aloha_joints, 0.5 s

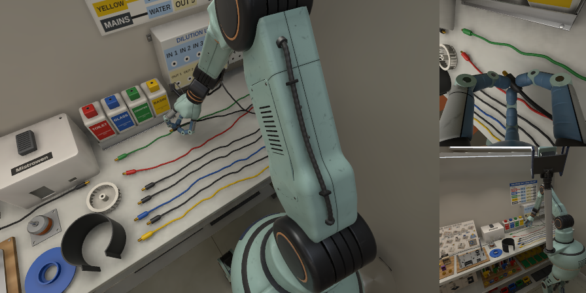R joints 8 37 106 54 42 50, 511 60 73, 13 52 -85, -17 -83 -53, 12, tips 0 -12 131, 14 6 132, -14 6 132. Torso joints 307. Base. Head -32 58. Camera 28 174 695, 45 -28 -85, -53 -85 0
[0.141, 0.640, 1.844, 0.938, 0.734, 0.874, 0.09, 0.000, -0.012, 0.131, 0.014, 0.006, 0.132, -0.014, 0.006, 0.132, 0.307, 0.000, 0.000, 0.000, -0.557, 1.011]

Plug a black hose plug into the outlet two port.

[0.076, 0.425, 2.006, 0.816, 0.358, 1.312, 0.00, 0.000, -0.011, 0.130, 0.002, 0.004, 0.124, -0.001, 0.003, 0.124, 0.307, 0.000, 0.000, 0.000, -0.556, 1.011]
